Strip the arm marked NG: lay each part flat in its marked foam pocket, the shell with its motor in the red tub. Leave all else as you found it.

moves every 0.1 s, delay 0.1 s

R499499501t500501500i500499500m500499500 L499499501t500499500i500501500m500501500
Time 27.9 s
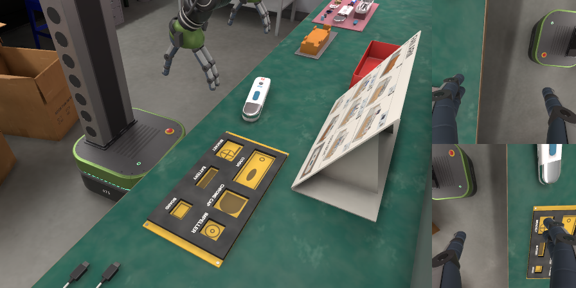C542 R479617442500600500590500455126t500425646i512574647m488574647e428531480 L527627553500600500410500544126t500575645i512426647m488426647e475534585

R499500496497504498500t500509500i500491500m500491500 L499498493498504499500t500491500i500509500m500509500
R500501489492511496500t500512500i500488500m500488500 L499496481495511497500t500488500i500512500m500512500
R498501482488521494500t500511499i500489499m500489499 L495492464492521495500t500489500i500511500m500511500
R495499477485531492500t500510499i500490499m500490499 L487487451490531493500t500489500i500511500m500511500
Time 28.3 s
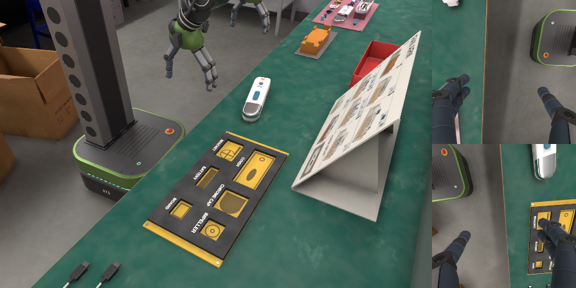C542 R480618439503600492584493446108t500437646i512562647m488562647e426532481 L527626547502600495416505554109t500564646i512438647m488438647e474535584

R489494478486539491500t500511500i500489500m500489500 L477482444491539493500t500489500i500511500m500511500
R482489483489545492500t500512500i500488500m500488500 L467478443494544494500t500489500i500511500m500511500
R477485491493547493500t500512500i500488500m500488500 L459475446497546495500t500489500i500511500m500511500
R474483497497548494500t500507500i500495500m500495500 L455474450499547495500t500489500i500511500m500511500
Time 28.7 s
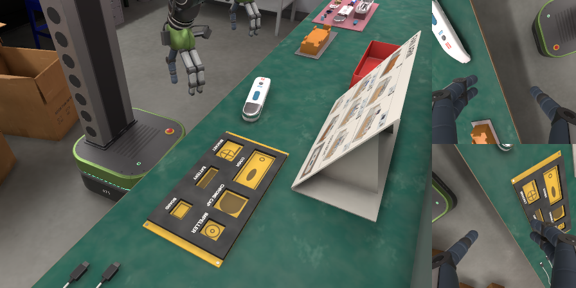C542 R475615432504597476545477414081t500450645i512548647m488548647e415539484 L517619527504599485454516587083t500550646i512451647m488451647e463538579

R473482502499549494500t500514499i500489500m500489500 L452474454500547495500t500489500i500511500m500511500
R472482504500549494500t500504500i500496500m500496500 L451474455500547494500t500489500i500511500m500511500
R471482506501549495500t500514498i500489499m500489499 L451475456500547494500t500489500i500512500m500512500
R471483508501549495500t500498500i500499500m500499500 L452475456498547494500t500488500i500512500m500512500
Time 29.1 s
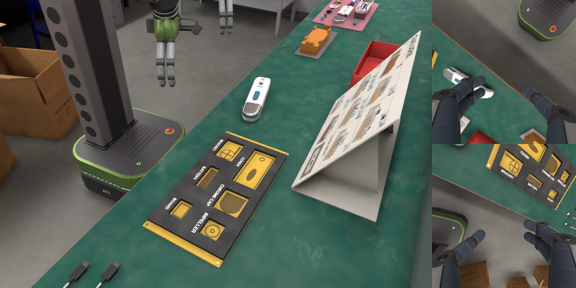C542 R465609432496597475488475404062t500461645i512540646m488540646e404545490 L500610510502599483510517598056t500537646i512464647m488464647e452540576

R472483509501549495500i500501500m500501500 L452475456497547494500t500498500i500501500m500501500
R472483511502549495500t500494501 L453475456496547495500t500485496i500511497m500511497
R473483513503548495500 L453475457495547495500t500495500i500505500m500505500
R474483514504548495500 L453476459495547495500t500496500i500505500m500505500
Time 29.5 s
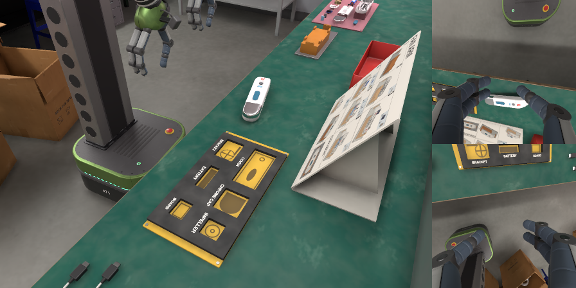C542 R455603436489598482434479427065t500458645i512540646m488540646e393549498 L483601494497598479563518576034t500525644i512474646m488474646e444541574

R476483516504547495500 L453476460494546495500t500488497i500509498m500509498
R478482517505547494500 L453476461494546495500t500473488i500521493m500521493
R481480519507546493500 L454475463494546495500t500503501i500499501m500499501
R484477521508546492500 L454475465494546495500
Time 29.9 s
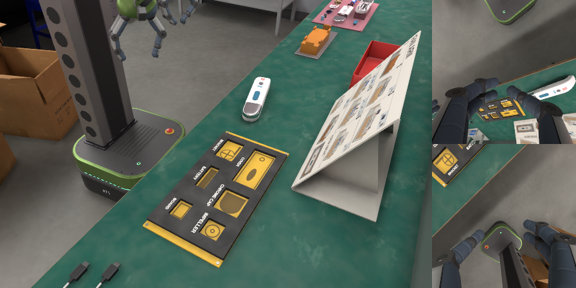C542 R447597441489599495404489474066t500458645i512541646m488541646e384551508 L467593480491597476594516529006t500509639i512486643m488486643e437542573

R487477521509542491500 L457476467494542496500
R489478519508538491500 L461479471495538497500i500495501m500495501
R491483514506531493500 L469483476495531498500
R493488509504523496500 L478487482496523499500
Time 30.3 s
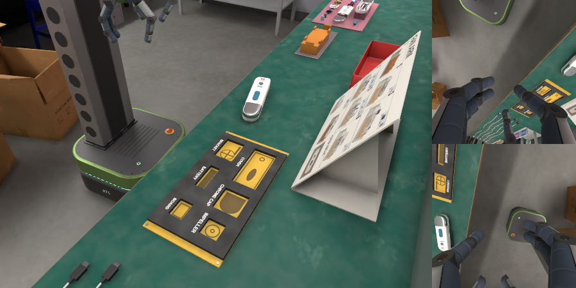C542 R444590448501600507402499521066t500458645i512541646m488541646e378551517 L452586469484596477597512481033t500526646i512475647m488475647e434541571

R496493505502514499500 L487491488497514500500
R498496503501507500500 L494495494498507501500
hold
hold
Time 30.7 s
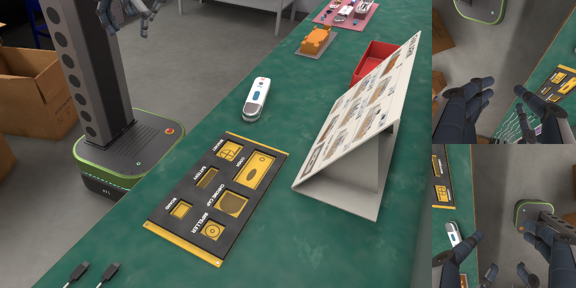C542 R443588449503600509406500533066t500458645i512541646m488541646e376551519 L449584466480595477594512468033t500526646i512475647m488475647e434540569

hold
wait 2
R499499502 L499499503
R499498502
L499499503
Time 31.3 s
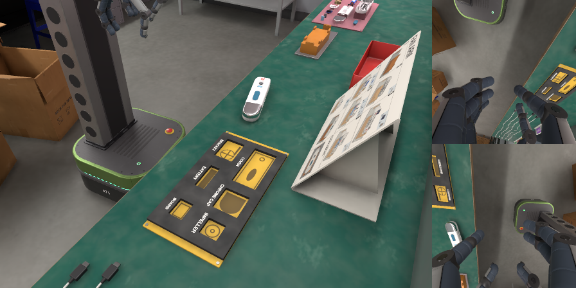C542 R443588449503600509406500533066t500458645i512541646m488541646e376551519 L449584466480595477594512468033t500526646i512475647m488475647e434541570

R499499502
hold
hold
hold
B503501500
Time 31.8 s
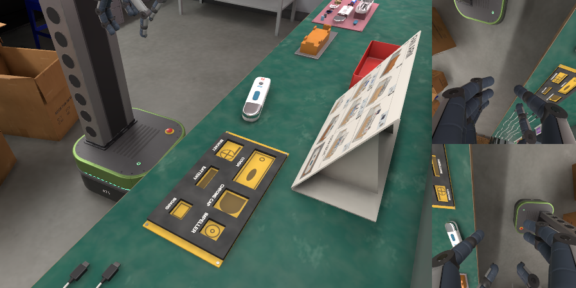C542 R442588449503600509406500533066t500458645i512541646m488541646e376551519 L449584466480595477594512468033t500526646i512475647m488475647e434541570

B510505500
B519510501
B529515501
B538519501
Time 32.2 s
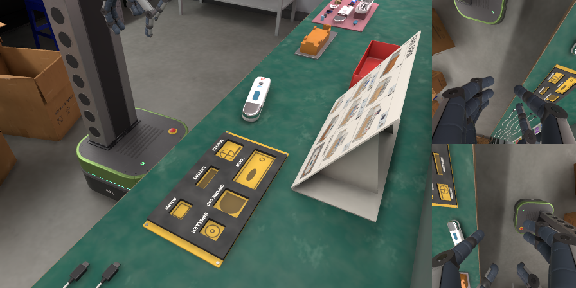C542 R450587449504599509406500533066t500458645i512541646m488541646e385551519 L456583466481595477594511468033t500526646i512475647m488475647e442541570

B545523501
B550526502
B554528502
B556529502
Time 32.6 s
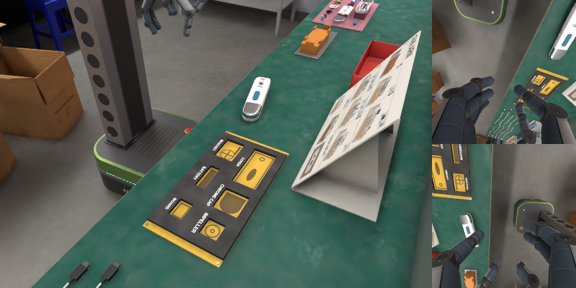C542 R476588450503600509405500533066t500458645i512541646m488541646e409551520 L482584467480595477594512469033t500526646i512475647m488475647e467541571

B556529501
B555528501
B552527502
B548525502
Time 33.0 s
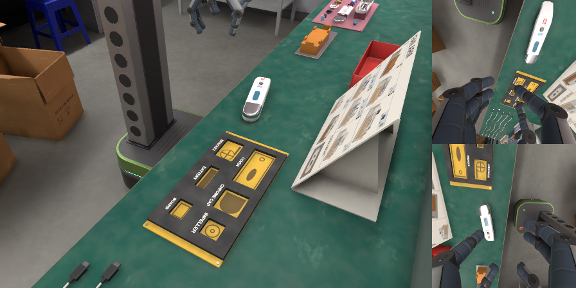C542 R504588451503600509405500532066t500458645i512541646m488541646e436551520 L510584468480595477594512469033t500526646i512475647m488475647e494541572

B542522501
B534517501
B526513501
B517508501
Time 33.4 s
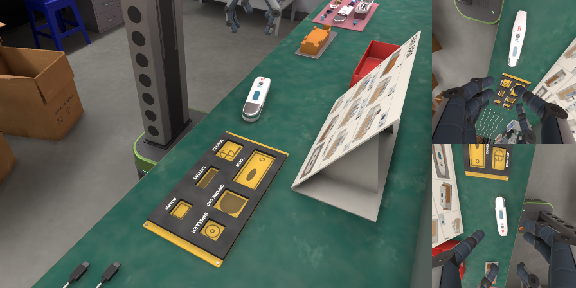C542 R522588452503600509405500532066t500458645i512541646m488541646e454551521 L528584469480595476594512470033t500526646i512475647m488475647e511541572

B507504500
hold
hold
hold
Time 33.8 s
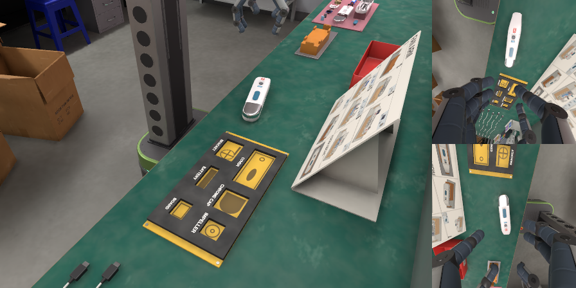C542 R523588452503600509405500532066t500458645i512541646m488541646e456551521 L529583469481595476595512470033t500526646i512475647m488475647e513541572

hold
L503500501
hold
hold
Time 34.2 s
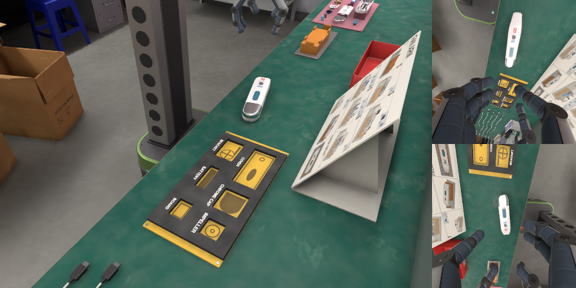C542 R524588451503600509405500532066t500458645i512541646m488541646e456551521 L530584469480595476595512470033t500526646i512475647m488475647e513541572

hold
hold
hold
hold
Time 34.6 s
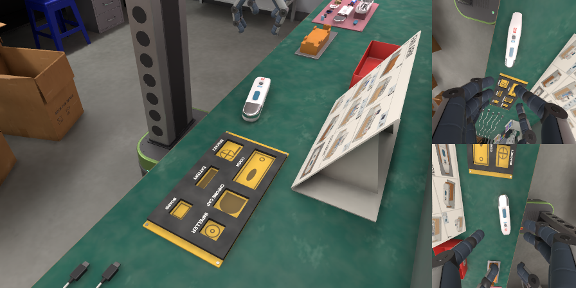C542 R523588452503600509405500532066t500458645i512541646m488541646e456551521 L529583469481595476595512470033t500526646i512475647m488475647e513541572

hold
R500500501 L500500501
R499504501e500505500 L499504501e500504500
R499509502e500511500 L499509502e500510500
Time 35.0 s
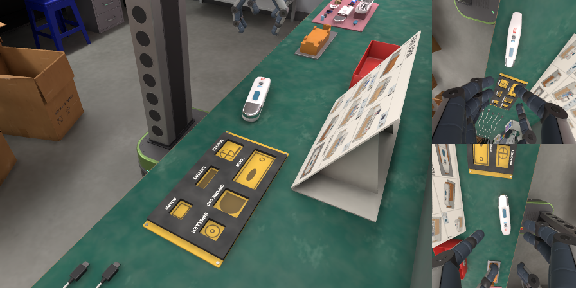C542 R524588451503600509405500532066t500458645i512541646m488541646e456551521 L530584469480595476595512470033t500526646i512475647m488475647e513541572

R499516502e500518500 L499516502e500518500
R500522502e500523499 L499522502e500522500
R500528501e500525500 L500528501e500525500
R500530501e500526500 L500530501e500526500
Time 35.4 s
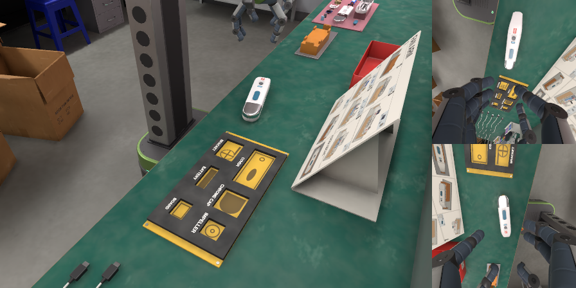C542 R524596452503600509405500532066t500458645i512541646m488541646e456558521 L529592469480595476595512470033t500526646i512475647m488475647e513548572

R499529501e500526500 L500529501e500526500
R499527501e500526500 L499527501e500526500
R499525502e500526500 L499525502e500526500
R499525502e500526500 L499525502e500526500
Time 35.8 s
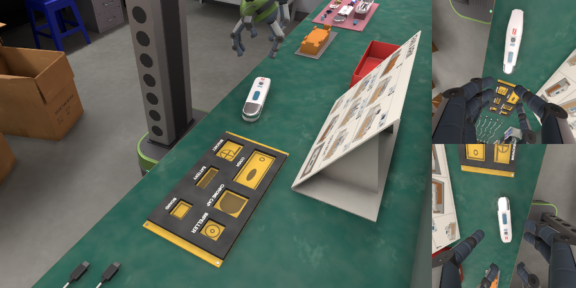C542 R523606451503600509405500532066t500458645i512541646m488541646e456567521 L529602469480595476595512470033t500526646i512475647m488475647e513557573

R500525502e500526500 L500525502e500526500
R500524501e501526499 L500524501e500525499
R500524501e501526499 L500525501e500525499
R499525501e501526499 L499525501e500525499
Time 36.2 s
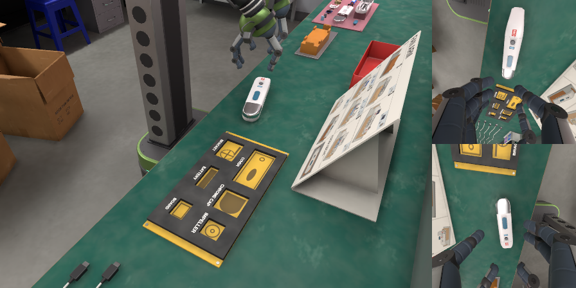C542 R524615452503600509405500532066t500458645i512541646m488541646e456576521 L530611469480595476595512470033t500526646i512475647m488475647e513566573

R499525501e500526500 L499525501e500525499
R499525501e500526500 L499524501e500525499
R500523501e501526499 L500523501e500525499
R500523501e501526499 L500524501e500525499
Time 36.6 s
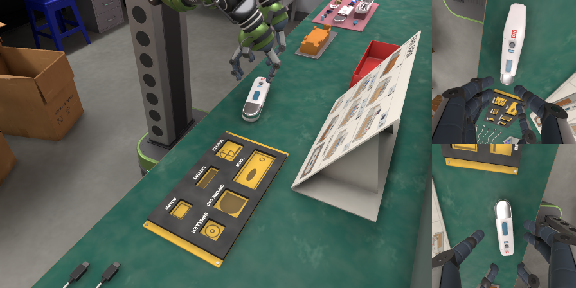C542 R523624452503600509405500532066t500458645i512541646m488541646e456585521 L529620469480595476595512470033t500526646i512475647m488475647e513575572

R500524501e500526499 L500525501e500525500
R500525501e500525500 L500525501e500525500
R500525501e500525500 L499524502e500525500
R499521502e500525499 L499521502e500525500
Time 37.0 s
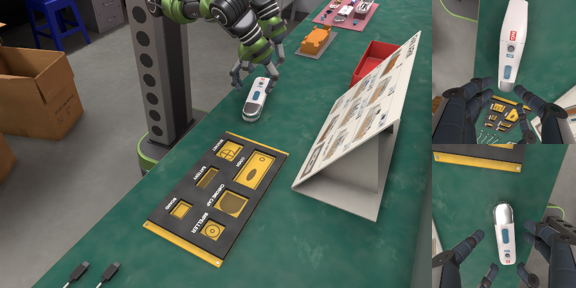C542 R524633451503600509405500532066t500458645i512541646m488541646e456594521 L530629469480595476595512470033t500526646i512475647m488475647e513584572

R499516502e501524499 L499516502e500523499
Re501516499 L500509501e500515499
R500503501
hold
